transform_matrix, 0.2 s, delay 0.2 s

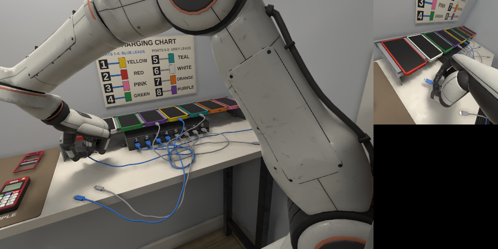R 589 351 36, 22 18 -96, 44 -90 -6, 0, tips 23 57 154, 27 75 157, 9 64 88, -14 61 79, -31 59 72. Base. Camera -71 268 343, 87 -34 -36, -39 -92 -7
matrix: 0.870 0.439 0.223 0.589 0.407 -0.896 0.178 0.351 0.278 -0.064 -0.958 0.036; gripper: 0.000; thumb: 0.023 0.057 0.154; index: 0.027 0.075 0.157; middle: 0.009 0.064 0.088; ring: -0.014 0.061 0.079; little: -0.031 0.059 0.072
base: 0.000 0.000 0.000

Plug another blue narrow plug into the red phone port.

matrix: 0.968 0.189 0.166 0.569 0.171 -0.978 0.118 0.361 0.185 -0.085 -0.979 0.064; thumb: 0.027 0.073 0.145; index: 0.030 0.059 0.147; middle: 0.009 0.064 0.089
